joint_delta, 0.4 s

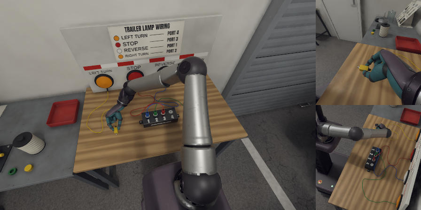R joints 11 62 46 86 9 56 -61, 418 288 96, -57 2 -82, 4 100 0, 4, tips 18 33 124, 19 60 126, 6 45 63, -10 43 56, -22 42 51. Torso joints 680. Base. Camera 17 139 759, 60 -13 -79, -21 -98 0

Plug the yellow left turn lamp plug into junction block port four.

R659329562631484441401496t504525490i501476489m500500500r500500500l500500500 B500500500
